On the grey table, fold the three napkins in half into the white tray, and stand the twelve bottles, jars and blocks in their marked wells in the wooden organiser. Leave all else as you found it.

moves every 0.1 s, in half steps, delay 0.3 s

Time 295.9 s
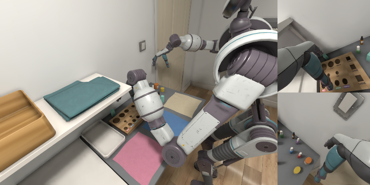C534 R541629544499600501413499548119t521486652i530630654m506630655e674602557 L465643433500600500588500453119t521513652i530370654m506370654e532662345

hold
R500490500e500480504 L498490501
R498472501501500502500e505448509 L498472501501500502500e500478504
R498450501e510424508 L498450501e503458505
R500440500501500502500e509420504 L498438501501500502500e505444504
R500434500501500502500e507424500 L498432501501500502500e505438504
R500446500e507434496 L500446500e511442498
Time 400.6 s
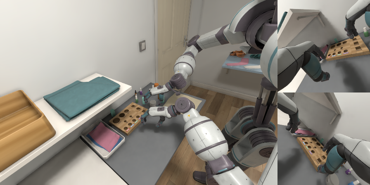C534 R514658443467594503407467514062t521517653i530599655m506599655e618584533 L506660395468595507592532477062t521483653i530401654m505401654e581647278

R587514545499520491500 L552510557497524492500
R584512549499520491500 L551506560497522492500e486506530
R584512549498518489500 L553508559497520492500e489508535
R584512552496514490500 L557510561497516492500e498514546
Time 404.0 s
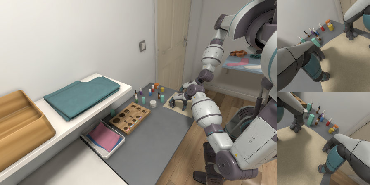C534 R592686491499600501418499557061t521517653i530598655m506599654e666552539 L564687454500600501575501434061t521483653i530402654m505401654e590657323

Rt500504500i500495500m500495500 Li500504500m500504500
Rt500504500i500495500m500495500 Lt500495500i500505500m500504500
Rt500505500i500495500m500495500 Lm500504500
Ri500494500m500495500 L500504500t500495500i500505500m500504500
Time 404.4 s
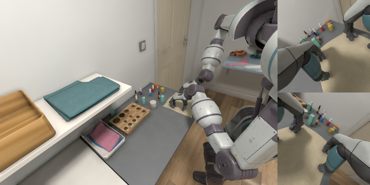C534 R592686490499600501418499557053t521521653i530593655m506594654e666552539 L564686454500600501575501434055t521481653i530406654m505406654e590657323

Rt500505500m500495500 Lt500494500i500505500m500504500
Rt500505500i500493500m500495500 Li500505500m500504501
Rt500505500i500493500m500495500 Lt501494500i500506500m500504501
Rt500506499i500492499m500495500 Lt501494500i500506500m500505500
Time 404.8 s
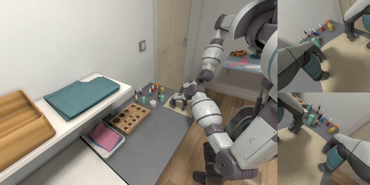C534 R592686491499600501418499557044t521524653i530591655m506588654e666552539 L564686454500600501575501434049t521479653i530409655m506412654e590657323

R503502501t500505500i500491499m500495500 Lt500494500i500507500m500506500
R503504501499498498500t500505500i500491499m500495500 L501504497t500494500i500502500m500506500
Rt500504500i500493499m500495500 Lt500494500i500502499m500505500
Rt500505500i500493500m500495500 Lt500493500m500506500
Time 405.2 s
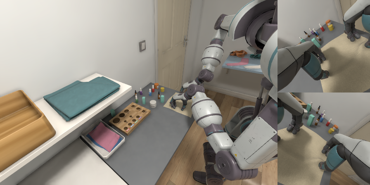C534 R592686491499600501418499557033t521530653i530586655m506581654e666552539 L564686454500600501575501434040t521475654i530412655m506417655e590657323

R502502499t500505500i500493500m500495500 Lt500493500m500506500
Rt500505500i500493500m500495500 L498504501t500493500m500506500
R500504500t500505500i500491499m500495500 Lt500491499m500506499
Rt500505500i500490499m500495500 Lt500490499m500506500
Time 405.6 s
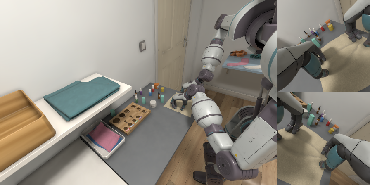C534 R592686491499600501418499557022t522535653i530580655m506575654e666551539 L564686454500600501575501434031t521471654i530415655m506424655e590657323

Rt500505500i500496499m500495500 Lt500490499m500505500
Rt500506500m500495500 Lt500491499m500505500
Rt499506500i500499499m500495500 Lt500491499m500506500
R502504499t499506500m500495500 Lt500491499m500505500
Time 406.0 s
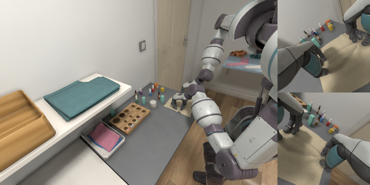C534 R592686491499600501418499557010t522541654i530574656m506569655e666551539 L564686454500600500575500434022t521466654i530415655m506432655e590657323

Rt500506499m500495499 Lt500492499
Rt500507499 Lt500492499
Rt500507499 Lt500493499
Rt500503499i500498499m500499500 L498506501t500493499
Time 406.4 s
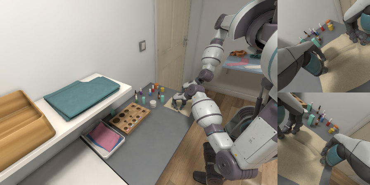C534 R592686490499600500418499557002t521546654i530574655m506563655e666551539 L564686454500600501575500434013t521460654i530415655m506439655e590657323

Rt501516494i500488496m501495498 Lt500493500
Rt503530487i499479492m501490495
Rt505538481i499474489m501488493 Lt501492499
Rt505531484m501490494 L497506499t501491499m500501500
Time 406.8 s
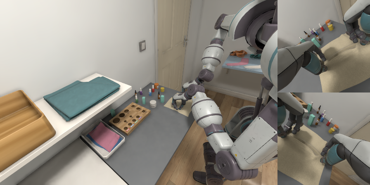C534 R592686490499600500418499557000t522548654i530574655m506561655e666551539 L564686454500600501575501434008t521455654i530415654m506439655e590657323

L497504499t502481493i499509498m501505497
Lt504468486i499518495m501509494
R500504500 L498504501t505464481i499524492m501512493
Lt502475486i500517494
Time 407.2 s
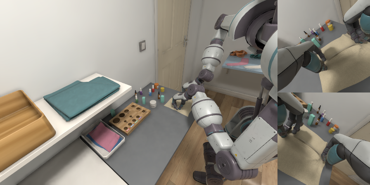C534 R592686490499600500418499557000t520557651i525569654m505556652e666552539 L564686454500600501575500434003t521450655i530415654m506439655e590657323

R500502500 L502504499
hold
R500504500
Ri503477490 L500504500
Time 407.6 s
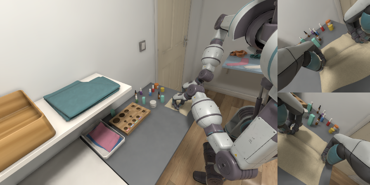C534 R592686491499600500418499557000t520557651i526569654m505556652e666552539 L564687454500600501575501434000t523433648i530422653m506449649e590657323

hold
hold
Rt504523487i493483491 L501506502
Rt504512493i494492496m501497499
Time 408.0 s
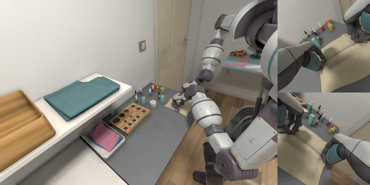C534 R592687491499600500418499557000t522563649i536565653m506554651e666552539 L564687454499600501575501434000t523433648i530422653m507449649e590657323

Ri496491495 L500504500
R500502500i498488494
R500504500m500498499
R500504500
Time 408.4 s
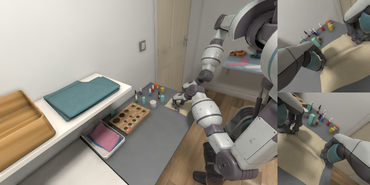C534 R592687490499600500418499557000t521573644i531560651m507551649e666552539 L564687454499600501575501434000t523433648i530422653m507449649e590657323

R500504500
R500504500i496490495
R501504502
R501504502
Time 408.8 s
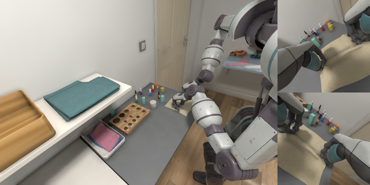C534 R592687490499600500418499557000t520573644i533558650m506551649e666553539 L564687454499600501575501434000t523433648i530422653m507449649e590657323

Ri498488494
hold
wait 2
L499496503t503482490m500501499
L499492506t501495497i499514498m500494502
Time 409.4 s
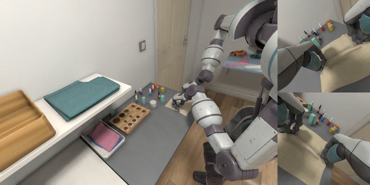C534 R592687490499600500417499556000t518573644i529559650m507550648e666553539 L564687454499600501575501434000t523433648i530422653m507449649e590657323

L499492506t499516504i499507501m499486504
Lt499525505i500501501m498477505
Lt499525504i500496500m499476505
Lt498523502i500490500m500483501
Lt499517500i500489500m501485500
